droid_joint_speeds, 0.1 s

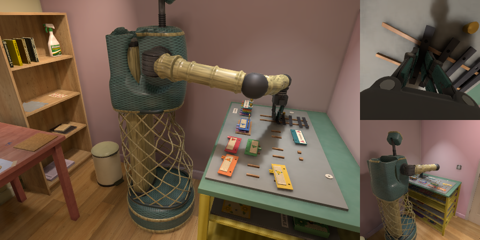R joints 85 19 82 87 -94 -80 -26, 780 73 39, 0 0 -100, 100 8 0, 17. Torso joints 709. Base. Camera 470 -1342 632, -20 88 -43, 97 23 0

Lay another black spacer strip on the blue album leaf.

[0.09, 0.01, 0.01, 0.04, 0.08, -0.04, 0.01, 0.92, 0.001, 0.000, 0.000, 0.00]
